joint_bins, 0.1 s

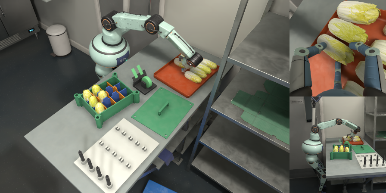R joints -5 62 52 31 92 0, 522 178 47, -52 48 -71, 83 9 -55, 67, tips 0 -41 147, 36 21 147, -35 21 146. Torso joints 281. Base. Camera 1125 -1050 1152, -42 53 -74, 78 63 1

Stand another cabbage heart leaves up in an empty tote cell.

128 128 128 128 128 128 107 128 133 128 124 125 128 133 126 128 128 128 128 128
